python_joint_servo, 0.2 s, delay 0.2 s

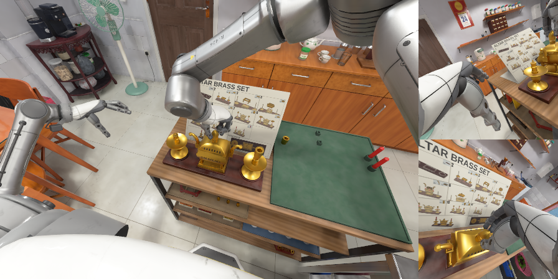R joints 121 7 -109 87 -85 79 -42, 502 122 215, 0 0 -100, 77 -64 0, 25, tips 15 30 134, 25 71 135, 7 71 135, -11 43 71. L joints -14 48 34 115 93 -68 -20, 466 524 177, 25 -38 -89, -88 30 -38, 104, tips 9 10 133, 25 -112 135, 6 -113 135, -11 -113 131. Torso joints 800. Base. Camera 127 27 653, 60 19 -78, 30 -95 0
right.servo_j([2.119, 0.125, -1.897, 1.513, -1.476, 1.373, -0.741])
right.gripper.move(0.025)
right.move_thumb(0.015, 0.030, 0.134)
right.move_index(0.025, 0.071, 0.135)
right.move_middle(0.007, 0.071, 0.135)
right.move_ring(-0.011, 0.043, 0.071)
left.servo_j([-0.237, 0.843, 0.597, 2.002, 1.616, -1.194, -0.345])
left.gripper.move(0.104)
left.move_thumb(0.009, 0.010, 0.133)
left.move_index(0.025, -0.112, 0.135)
left.move_middle(0.006, -0.113, 0.135)
left.move_ring(-0.011, -0.113, 0.131)
torso.move(0.800)
base.move(0.000, 0.000, 0.000)

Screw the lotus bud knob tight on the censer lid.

right.servo_j([2.118, 0.123, -1.898, 1.511, -1.475, 1.374, -0.740])
right.gripper.move(0.007)
right.move_thumb(0.016, 0.038, 0.132)
right.move_index(0.026, 0.065, 0.135)
right.move_middle(0.007, 0.065, 0.134)
right.move_ring(-0.011, 0.043, 0.069)
